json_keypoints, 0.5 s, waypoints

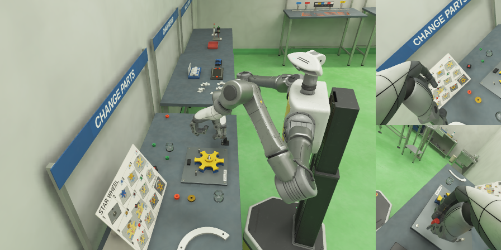R 464 12 111, -1 2 -100, -28 96 3, 5, tips 17 39 133, 25 62 135, 7 59 135, -11 47 60. L 417 507 474, 0 0 -100, -100 0 0, 33, tips 14 -17 124, 16 -84 126, 6 -47 80, -11 -44 71. Base. Camera 186 1274 1070, 30 -77 -56, -94 -33 -5
{"right": {"points": [465.6, 9.1, 231.0, 467.7, -0.3, 110.7, 460.6, 23.9, 111.3], "thumb": [16.7, 39.0, 133.4], "index": [25.3, 62.3, 135.1], "middle": [6.8, 58.6, 135.0], "ring": [-10.6, 46.8, 60.2]}, "left": {"points": [417.3, 507.1, 593.5, 390.5, 507.1, 473.6, 443.3, 507.1, 473.4], "thumb": [13.9, -16.6, 124.4], "index": [16.3, -84.3, 125.8], "middle": [6.4, -46.9, 80.3], "ring": [-10.8, -43.6, 71.4]}, "base": [0.0, 0.0, 0.000]}

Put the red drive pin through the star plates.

{"right": {"points": [470.3, 145.8, 219.6, 473.5, 140.6, 99.3, 463.2, 157.7, 100.0], "thumb": [16.7, 52.1, 129.4], "index": [24.5, 54.3, 132.1], "middle": [5.9, 52.4, 131.7], "ring": [-10.6, 46.9, 60.2]}, "left": {"points": [416.9, 508.0, 593.2, 390.6, 507.9, 473.2, 442.9, 507.9, 473.2], "thumb": [14.4, -16.5, 124.3], "index": [16.2, -84.5, 125.9], "middle": [6.4, -46.9, 79.5], "ring": [-10.8, -43.5, 70.8]}}
